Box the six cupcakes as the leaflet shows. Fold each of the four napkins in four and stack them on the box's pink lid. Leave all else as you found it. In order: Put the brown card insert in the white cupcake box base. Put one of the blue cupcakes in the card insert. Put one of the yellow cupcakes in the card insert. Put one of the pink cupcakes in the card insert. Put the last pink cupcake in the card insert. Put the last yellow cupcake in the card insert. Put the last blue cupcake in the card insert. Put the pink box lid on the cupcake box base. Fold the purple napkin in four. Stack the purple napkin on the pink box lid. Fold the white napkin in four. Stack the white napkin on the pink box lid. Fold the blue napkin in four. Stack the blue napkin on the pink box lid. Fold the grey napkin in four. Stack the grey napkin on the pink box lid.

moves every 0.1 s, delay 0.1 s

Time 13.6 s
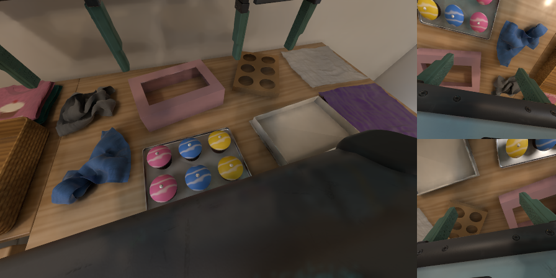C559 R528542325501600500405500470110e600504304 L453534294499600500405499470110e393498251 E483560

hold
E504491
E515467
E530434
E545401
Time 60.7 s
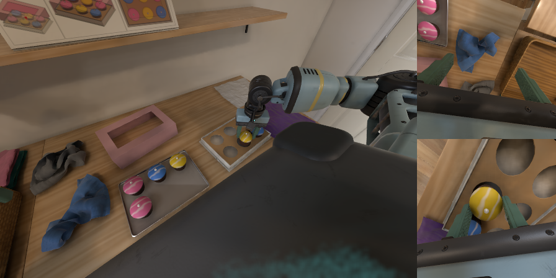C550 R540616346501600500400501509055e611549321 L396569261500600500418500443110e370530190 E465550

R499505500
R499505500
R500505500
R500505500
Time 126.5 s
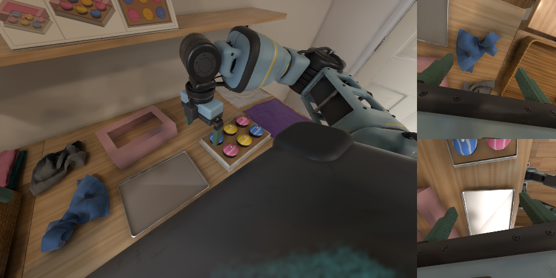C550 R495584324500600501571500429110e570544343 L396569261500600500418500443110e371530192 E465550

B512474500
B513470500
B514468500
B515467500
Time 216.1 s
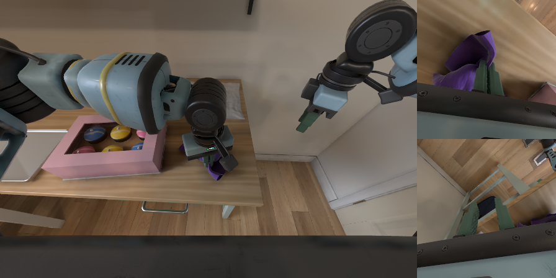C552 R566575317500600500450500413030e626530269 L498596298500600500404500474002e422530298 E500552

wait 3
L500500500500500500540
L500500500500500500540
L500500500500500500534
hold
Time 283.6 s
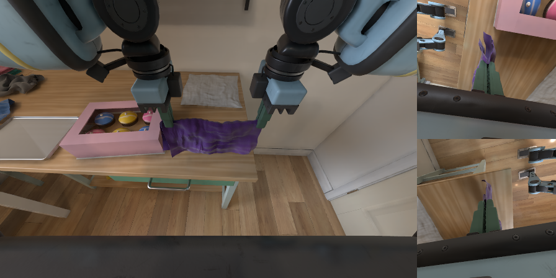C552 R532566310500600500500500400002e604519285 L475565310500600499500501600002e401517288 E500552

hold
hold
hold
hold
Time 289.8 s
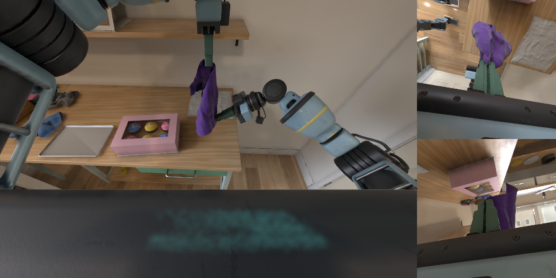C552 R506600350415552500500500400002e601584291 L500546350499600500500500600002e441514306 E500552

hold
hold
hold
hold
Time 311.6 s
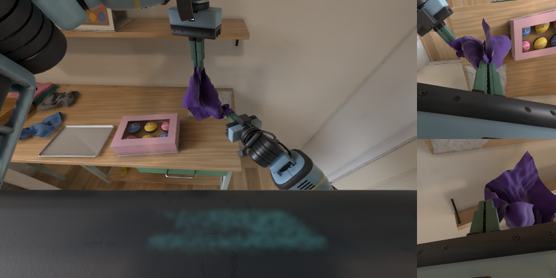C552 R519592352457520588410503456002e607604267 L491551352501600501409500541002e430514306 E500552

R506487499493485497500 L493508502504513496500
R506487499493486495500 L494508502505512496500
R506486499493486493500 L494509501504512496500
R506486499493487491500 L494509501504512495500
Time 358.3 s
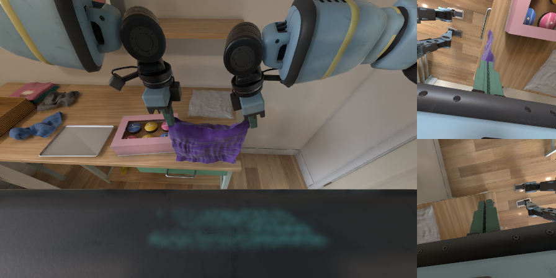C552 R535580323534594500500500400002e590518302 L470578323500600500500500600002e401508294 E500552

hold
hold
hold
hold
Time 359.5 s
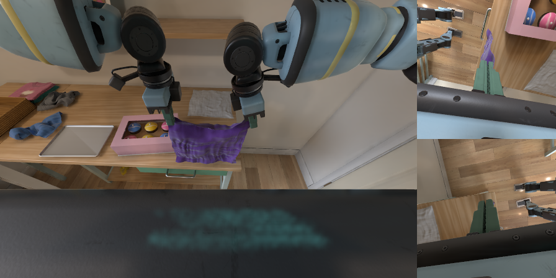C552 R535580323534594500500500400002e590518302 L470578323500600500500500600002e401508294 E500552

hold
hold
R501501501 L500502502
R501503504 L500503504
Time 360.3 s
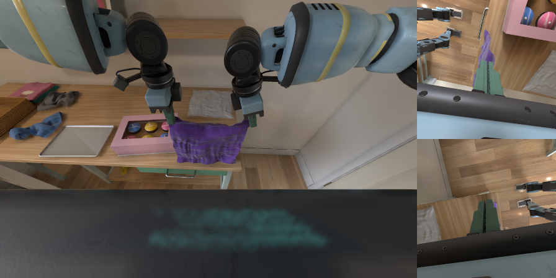C552 R536583327534594500500500400002e590520303 L470581327500600499500501600002e401511296 E500552

R502512515 L499512516e506504505
R502512515 L500512515e506507506
R501511515500500500500 L500512515e505508506
R500513515 L499513515e505509507
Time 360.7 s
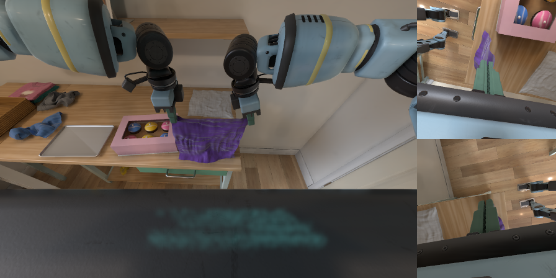C552 R537588334534594500500500400002e588524305 L470586334499600500500500600002e404513299 E500552

R500513515 L499514515e505509507
R500512515 L500512515e506508506
R500512515 L500512515e506508505
R500513515 L500513515
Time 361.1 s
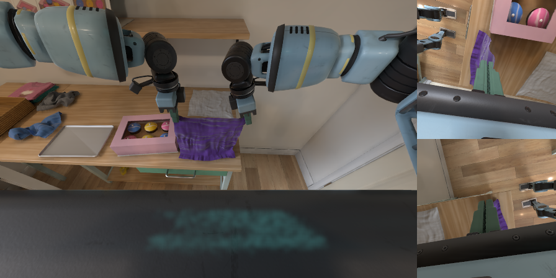C552 R537594341534594500500500400002e585527306 L469592341499600500500500600002e407517302 E500552

R500514515 L500514515
R500513515 L500513515
R500512515 L500512515
R500513514 L500512514
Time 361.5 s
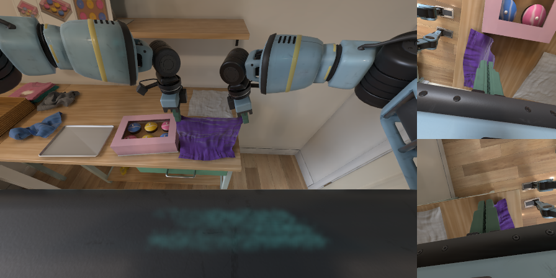C552 R537600347534594500500500400002e582532308 L469598347499600501500499600002e410522304 E500552

R500513514e492506503 L500513514
R500512515e491505503 L500513515
R500512515 L500513515
R500513515 L500513514
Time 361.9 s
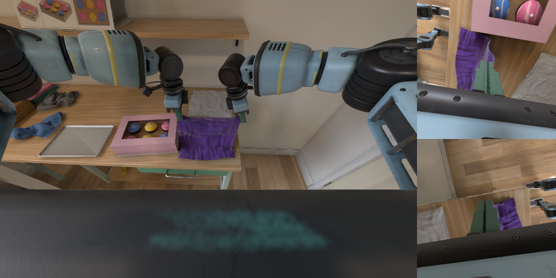C552 R537605353534594500500500400002e578535310 L469603354499600500500500600002e413527307 E500552

R500513515 L500513514
R501513515 L500513515
R500512515 L500513515
R500513515 L499513515500500500500e511509504
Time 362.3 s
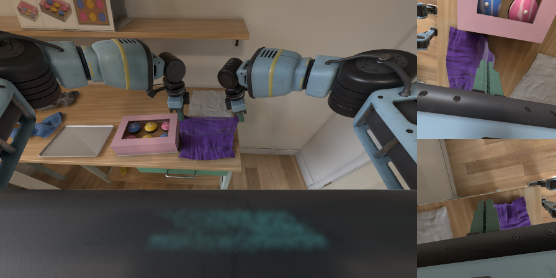C552 R537611360534594500500500400002e574540311 L469609360499600501500499600002e417532309 E500552

R500513515 L500513514
R500513514 L500512514
R501511513 L500512513
R501510511 L499509511
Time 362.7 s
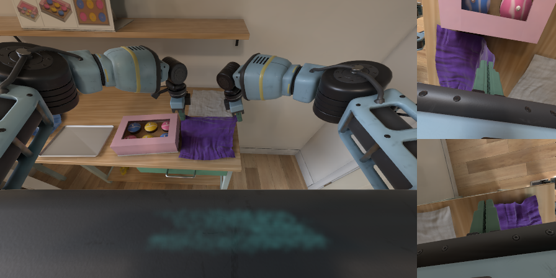C552 R537616366534594500500500400002e568544312 L469614366499600500500500600002e422537311 E500552

R500507508 L500507507
R500504505 L500504505
hold
hold
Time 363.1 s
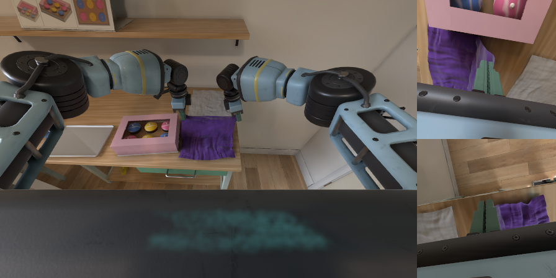C552 R537618369534594500500500400002e566546312 L469616369499600501500499600002e424539311 E500552

R500500500
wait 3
R500500498501501500500 L500500499
R499501496502501500500 L500501496501500499500
R499501493503500500500 L499502493503500499500
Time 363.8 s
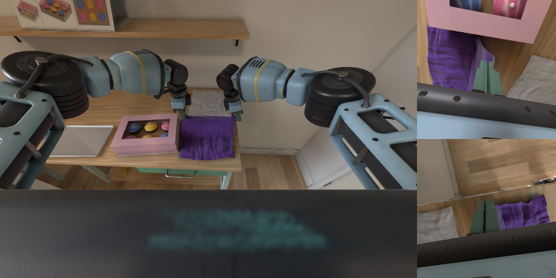C552 R537618368534594501499501400002e567546312 L469616368499600501500499600002e423539311 E500552

R498502490504500500500 L498503490505500500500
R497503487506500500500e514491499 L499504487505500500500
R498504486507500500500e514491498 L498505486506500500500e486490496
R498505486507500500500 L498507486507500500500e487489495
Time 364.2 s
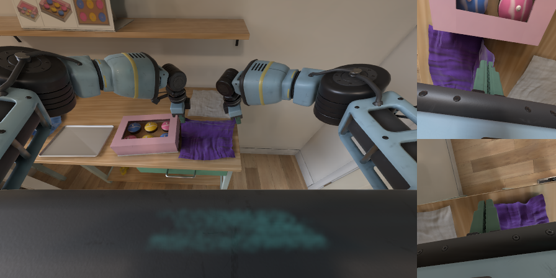C552 R536620363534594508500509400002e573543311 L469618363500600508500492600002e416535309 E500552

R498506487507500500500 L499506487507500500500
R498508487507500500500 L498508487507500500500
R498508487507500500500 L498508487507500500500
R498508487507500501500 L498508487507500500500
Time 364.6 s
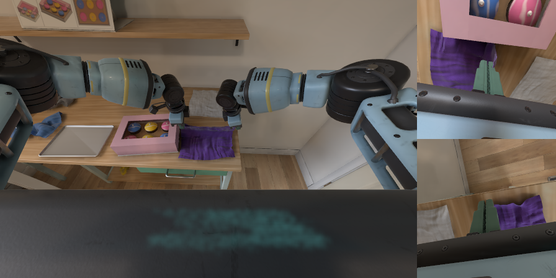C552 R535623358535592518500520402002e577542310 L468621357500598519500481598002e412532307 E500552

R498508487507500500500 L499509487508500500500e491501497
R499509488507500500500 L499509487508500500500e489507497
R498510489507500500500 L498510488508500500500e491507498
R498510489508500500500 L498510489508500500500e494505499
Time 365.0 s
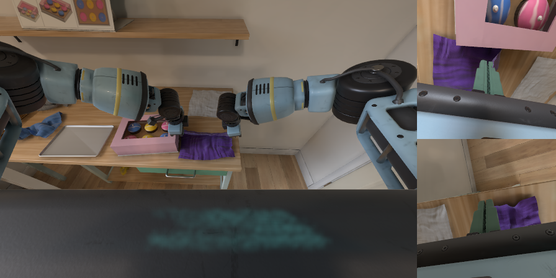C552 R534627352534589530500532405002e580543310 L467626351501595531500469595002e408534306 E500552

R498510489508500500500 L498510489508499500500e495506499
R499510489508501500500 L498510489509499500500e493513499
R499511490508501500500 L498512489509500501500e490520498
R498513490508500500500 L498513489509500501500e492521499
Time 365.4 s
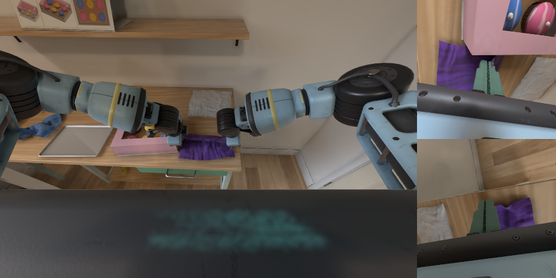C552 R534631347534585539499542409002e579545310 L467630346501591541499459591002e404539306 E500552

R498511491509500500500 L499511491509500500500
R499512490508500500500 L499512490508500500500
R500512491508500500500 L499512491508500500500
R499513492507500500500 L499513491508500500500
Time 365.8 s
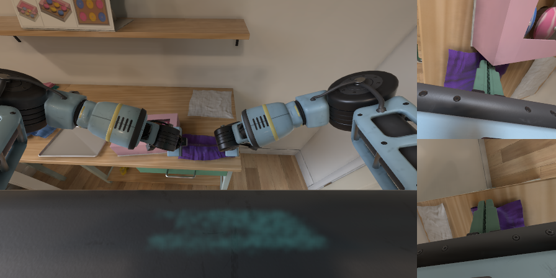C552 R533636343534580550499553415002e578550310 L466635341501585553500447585002e403546305 E500552

R499513492507500499500 L499514491508500500500
R499512493507500499500 L498512493507500500500
R499510494506500500500e492508500 L499511494506500500500e498519497
R500508496504500500500 L499507496504499501500e497518496
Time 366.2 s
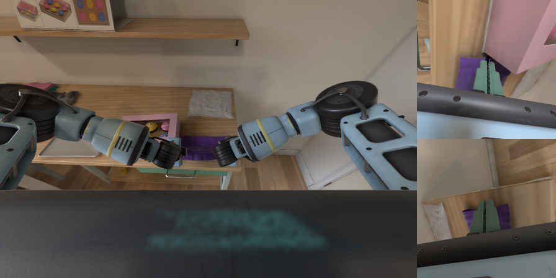C552 R532641340534574558500562422002e575555310 L466640338501579561500439579002e403554304 E500552

R500504498502500500500 L499504497503499500500e497514496
R500502499 L499502499501500500500e497507498
Le499503499
hold
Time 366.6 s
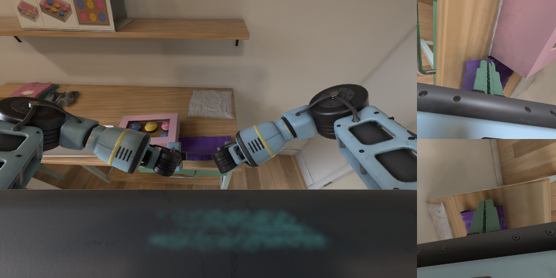C552 R532643339534572561500565424002e574555310 L466642337500577564499436577002e401558304 E500552

hold
hold
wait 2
R501501499499500500522 L500498500500500500522
R501499498 L500497499
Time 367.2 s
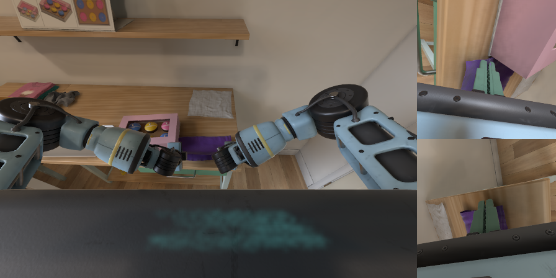C552 R532643339534572561500565424002e574555310 L466642337500577564499436577002e401558304 E500552

R500497497 L500495497
R500498494 L500494496
R501499492 L500495495
R501498493 L500496494
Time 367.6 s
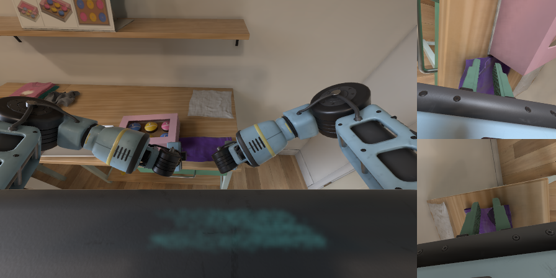C552 R532641338534572560500565424024e575554310 L466640336500577564499436577024e401557303 E500552

R501497493500500500500 L500497493
R500497493 L500497492
R500498493 L500498492
R500497493 L500498493
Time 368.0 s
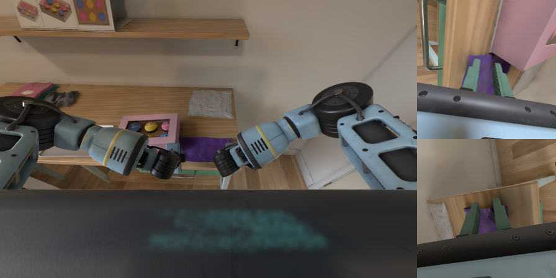C552 R532640334534572561500565424024e575554310 L466639332500577564499436577024e400557303 E500552

R500496494 L500497494
R500495494 L500495494
R500495494 L500494494
R500494495 L500494495
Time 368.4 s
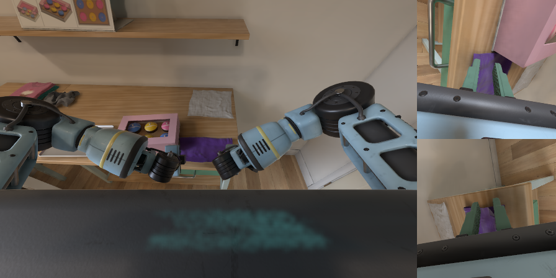C552 R532637331534572561500564424024e575553310 L466636329500577564499436577024e399556303 E500552

R500494495 L500495495
R500495495 L500495496e501495501
R500496496 L500496497
R500497498 L501497497
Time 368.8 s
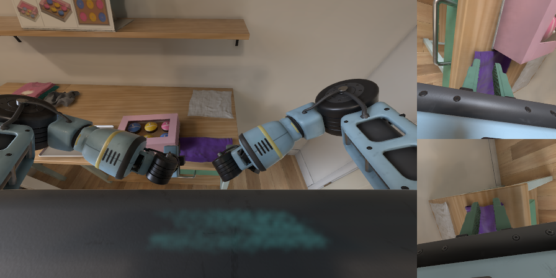C552 R532635329534572560500564423024e576552310 L466634328500577564499436577024e399555303 E500552

R500498499
hold
L500500500
hold
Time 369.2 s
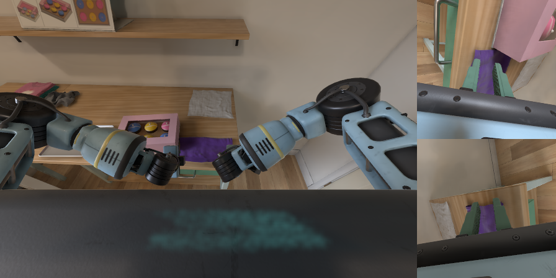C552 R532635329534572560500564424024e576552310 L466634327500577564499436577024e399555303 E500552

R501500500500500500516 L500500500500500500516
R500499501499500501500 L500499500499500500500
R500498501498499502500 L500498501498500500500
R500496502496498503500 L501496502496500500500
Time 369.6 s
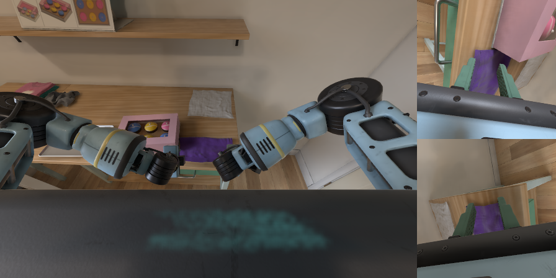C552 R533634329533573560499563423040e577551310 L466633327500578563499437578040e399554303 E500552

R500495503493497504500 L501495503494500500500
R500493503492497506500 L502493503492500500500
R499492503491496507500 L502492502491500500500
R499492504490496507500e519485495 L502492503490501500500
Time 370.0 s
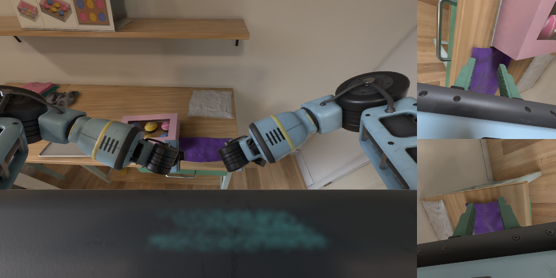C552 R532631331524582552498554416040e585546309 L466631328500584554499446584040e398549303 E500552

R500491504490496507500 L502492503490501500500
R500491504491496506500 L502492503491500500500
R500491504491496506500 L502491503491500500500e502486501
R500491504491497507500 L502491503490500500500e502486500
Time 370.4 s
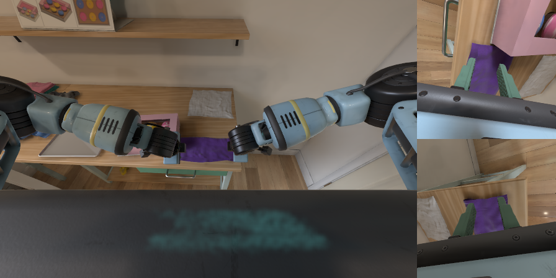C552 R532627332513591540499541409040e593541306 L467627329500591541500459591040e398543303 E500552

R500491504491497507500 L502492503490500500500e502489500
R499492503491497506500 L502493502492500500500e502491500
R500494502492497505500 L501495502493500500500
R500494502495498504500 L501495502495500500500
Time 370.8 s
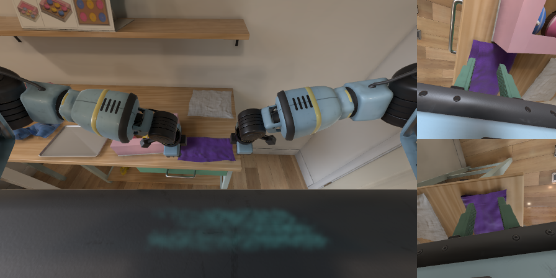C552 R532624334503596528500528404040e599539303 L468624331500596529500471596040e399539303 E500552

R500497501498499503500 L501497500497500500500
R500499500499499501500
hold
hold
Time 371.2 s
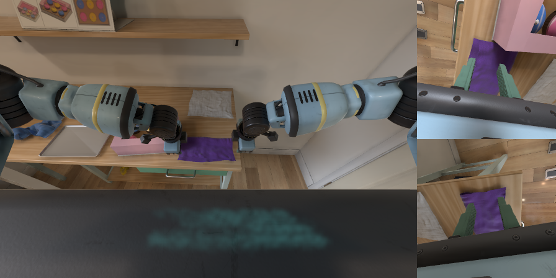C552 R532623334500597526500526403040e600538302 L468623331500596527500473596040e399539303 E500552

hold
L501500501499498500530
R501500500 L503501501498496499500
R503499500499500500500 L506501502498492499500
R504499500 L508501503497489498500
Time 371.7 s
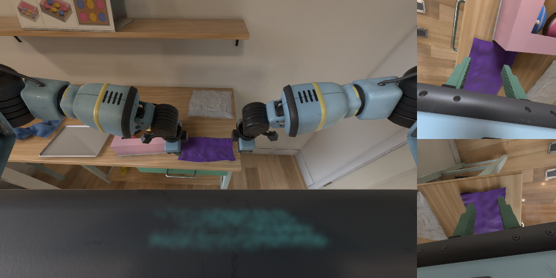C552 R532623334500597526500526403040e601538302 L469623332500597525495475597069e401540304 E500552

R505499500499500500500 L509501504497486498500
R505499500499500500500 L510502505496484498500
R505498500498500500500 L511502504496483498500
R505498500 L511502504496483498500
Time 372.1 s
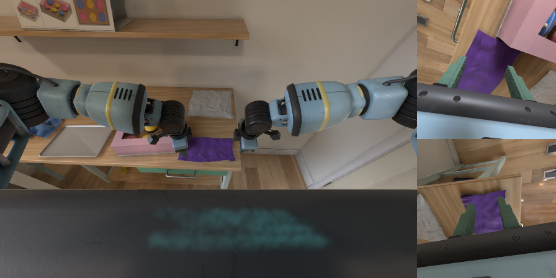C552 R535623334500597524500524403040e603538301 L473624334497598519473481594070e406542307 E500552

R505498500499501500500 L512501505496483497500
R505499499499500500500 L512502504496483497500e513503505
R505499499498500500500 L511502504496483498500
R505499500498500500500 L511501504496483498500
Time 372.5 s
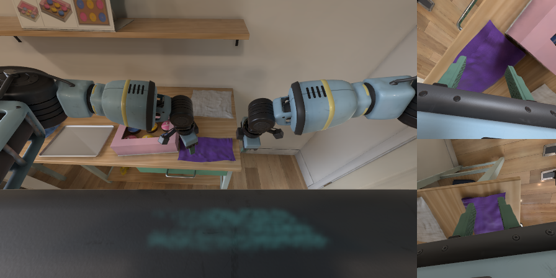C552 R537622333500598522500522402040e605537300 L478625335496599513449487585070e412544309 E500552

R506498501 L512501504496483497500
R505498500499500500500 L512502505496483497500
R505498499498500500500 L512502505496483498500
R505498500498500500500 L511502504496483498500
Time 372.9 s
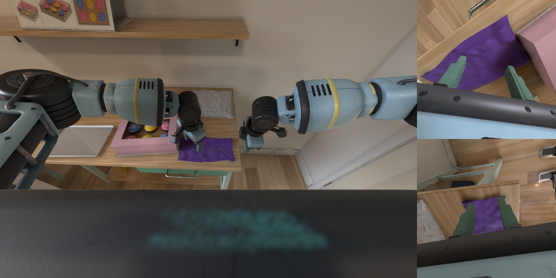C552 R539621333500598519500519402040e606537299 L483625337497600506428494569070e417547310 E500552

R505499500498500501500 L511503504496484497500
R505499499498501502500 L511504504496483497500e511504502
R505498499497501503500 L511505504498483499500
R505498499497501504500 L511506505499483500500
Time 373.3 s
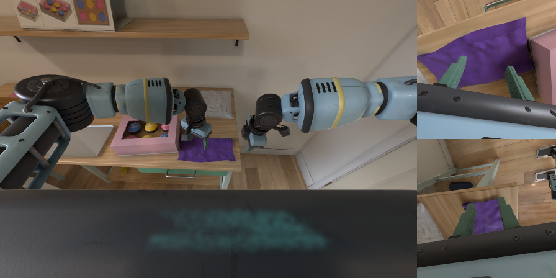C552 R541620333498599516499516401040e609537297 L488627340500600500412500548070e422549311 E500552

R505499499496502504500 L511508504499482500500
R504499499496502503500 L511508504500482500500
R504498500497501503500 L510509504501483500500
R505498499497501504500 L509510504500483500500
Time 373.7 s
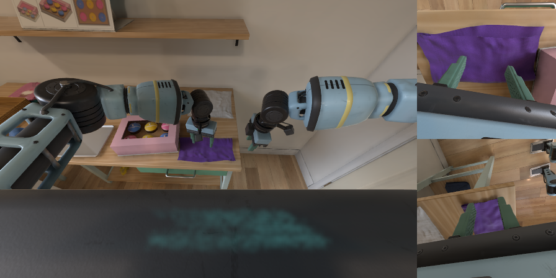C552 R543620333493599511496510401040e612538295 L493630341500600499403500523070e427552311 E500552

R506498499496502505500 L509511504500484500500
R506498499495502505500 L508514503500486500500
R507497499495502506500 L505519502500492500500
R507496499496502506500 L502522501e507510499
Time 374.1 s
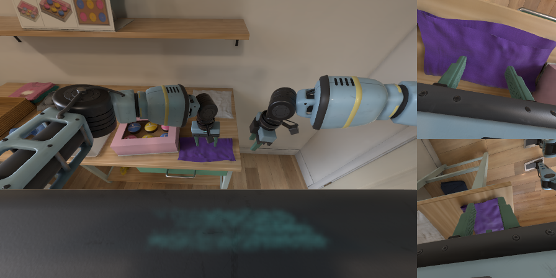C552 R546619332486599505493504400040e617539291 L497636343500600499400500501070e432557311 E500552

R506497500498501505500 L500517500
R504498500499500503500 L500510500
Re502497498 L500505500
hold
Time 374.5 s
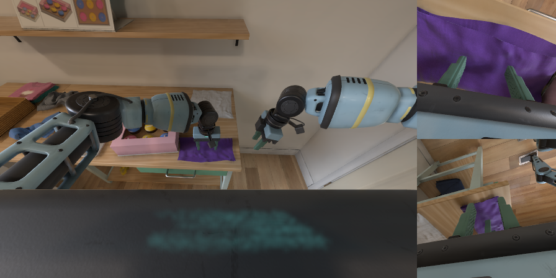C552 R548618332480598502491500400040e619540289 L497642343500600499400500501070e433560311 E500552

hold
hold
hold
L500501500
L500503500
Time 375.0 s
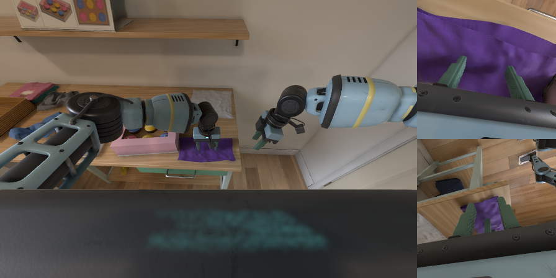C552 R548618332480598502491500400040e619539289 L497642343500600499400500501070e433560311 E500552

L500504500
L500504500
L500504500
L500504500
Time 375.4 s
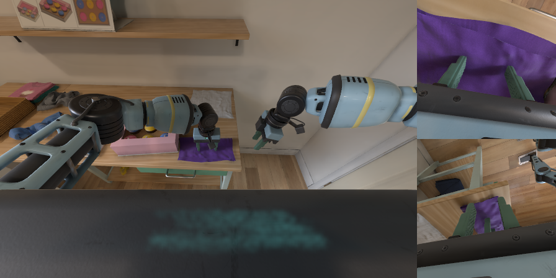C552 R548618332480598502491500400040e619539289 L497644343500600499400500501070e434561311 E500552

L500504500
L500504499
L500505499
hold
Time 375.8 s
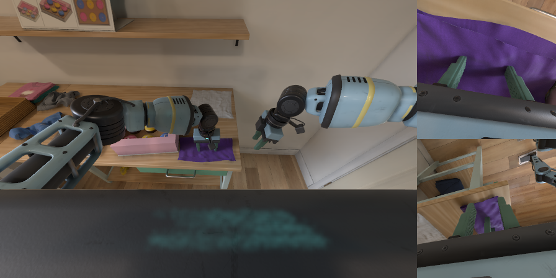C552 R548618332480598502491500400040e619539289 L497645344500600500400500501070e434561311 E500552

hold
L500504499
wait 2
L500504499500499499493
hold
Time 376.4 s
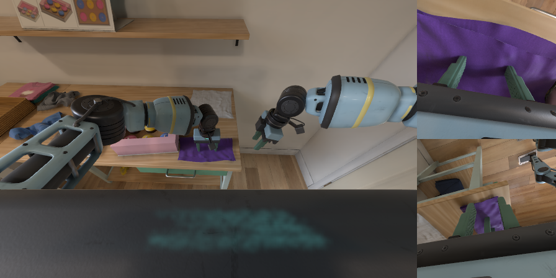C552 R548618332480598502491500400040e619539289 L497645343499600500400499501070e434561311 E500552

L500503500
hold
L500503499499500500495
hold
